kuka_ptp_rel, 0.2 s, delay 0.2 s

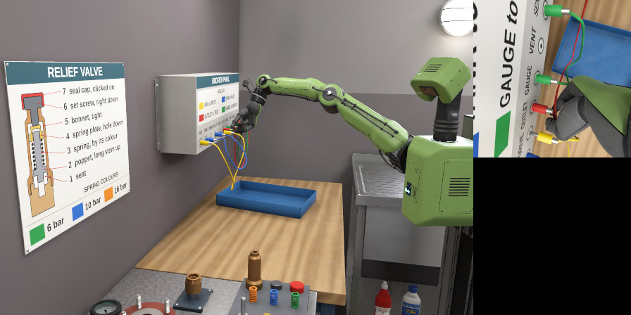R joints -45 140 34 76 -86, 640 -490 356, 70 60 -39, -12 -44 -89, 0, tips 17 44 120, 14 67 126, 6 44 72, -10 40 64. Torso joints 624. Base. Camera 686 1145 599, -4 -98 -22, -100 4 1

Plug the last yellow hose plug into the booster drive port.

PTP_REL {A1 4.27, A2 -1.59, A3 10.68, A4 -9.11, A5 -2.16}
GRIP(11.0)
SET_thumb({thumb_x 0.9, thumb_y 2.9, thumb_z -0.9})
SET_index({index_x 1.1, index_y -1.8, index_z -1.1})
SET_base({forward -0.2, left 0.0, turn_left -0.11})
